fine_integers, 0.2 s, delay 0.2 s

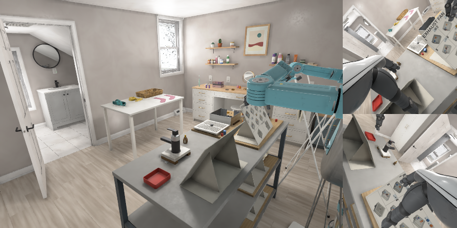R 511 -291 342, 0 0 -100, 82 57 0, 96, tips 15 -12 123, 21 106 124, 4 106 125. L 473 -3 365, 0 0 -100, -100 0 0, 96, tips 15 12 123, 21 -106 124, 4 -106 125. Base. Camera 3 983 665, 74 -60 -32, -64 -77 -4
51117,-29117,34164,14531,27846,-6,9600,1505,-1204,12307,2121,10567,12424,405,10635,12532,47283,-343,36484,22218,-22206,-2,9600,1520,1196,12311,2118,-10568,12423,409,-10622,12529,0,0,0

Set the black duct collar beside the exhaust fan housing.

51117,-29124,34160,14530,27846,3,9600,1500,-1198,12308,2123,10560,12426,403,10630,12534,47274,-327,36491,22219,-22210,-9,9600,1520,1196,12311,2118,-10567,12423,409,-10621,12529,3143,-11938,458
